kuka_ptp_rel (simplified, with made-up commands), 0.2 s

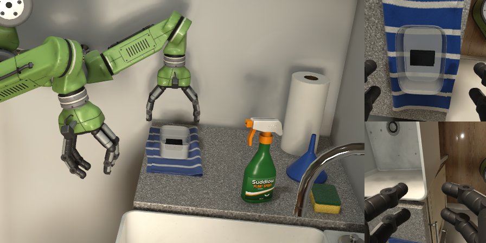R joints -45 5 77 35 137 124 -38, 474 195 152, 22 22 -95, -73 -61 -31, 40, tips 19 -28 147, 18 28 147, -18 28 146, -18 -28 147. L joints 64 -9 81 47 114 157 98, 278 596 112, 4 4 -100, -65 -75 -5, 118, tips 18 67 147, 18 -67 147, -18 -67 146, -18 67 147. Torso joints 717. Camera 1411 -478 772, -65 64 -40, 67 74 9

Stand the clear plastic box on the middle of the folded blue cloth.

R: PTP_REL {A1 -0.01, A2 0.20, A3 -0.16, A4 -0.11, A5 0.03, A6 -0.06, A7 0.04}
R: GRIP(40.4)
L: PTP_REL {A1 1.09, A2 -5.65, A3 7.79, A4 1.36, A5 -1.79, A6 3.04, A7 -3.34}
L: GRIP(118.0)
